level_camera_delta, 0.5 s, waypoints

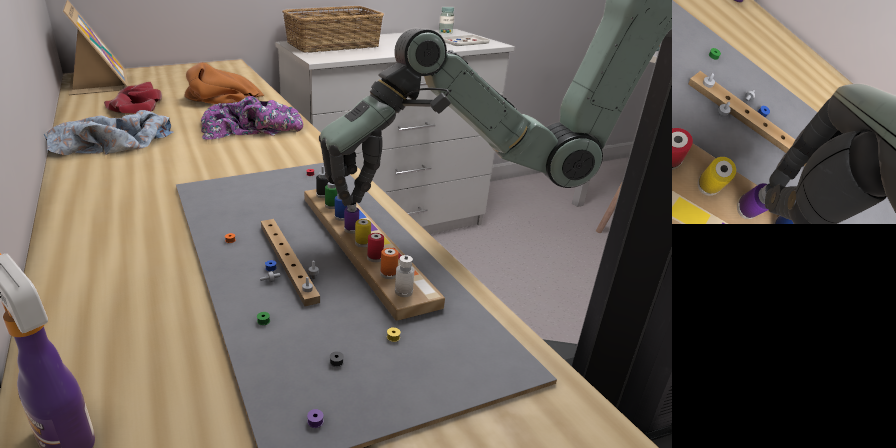R 25 413 852, -2 100 0, -93 -2 -36, 0, tips 19 45 148, 22 63 150, 8 54 75, -14 51 68. Camera 512, 0 48 88, 100 0 0

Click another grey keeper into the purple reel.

R501516500500500500501t503509497i501491497m500500500r500499500
